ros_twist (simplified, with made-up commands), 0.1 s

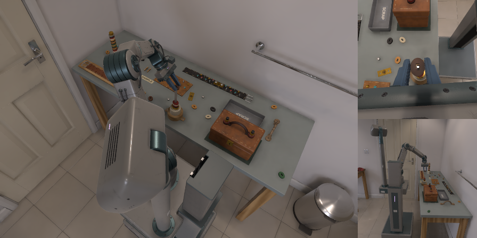R 256 -378 250, -62 -9 -78, -14 99 0, 27. Base. Camera -203 275 1118, 31 -47 -82, -81 -59 3

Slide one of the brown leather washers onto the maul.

twist: {linear: {x: 0.000, y: 0.000, z: -0.052}, angular: {x: 0.00, y: 0.00, z: 0.00}}
gripper: {position: 0.017}
cmd_vel: {linear: {x: 0.000, y: 0.000}, angular: {z: 0.00}}
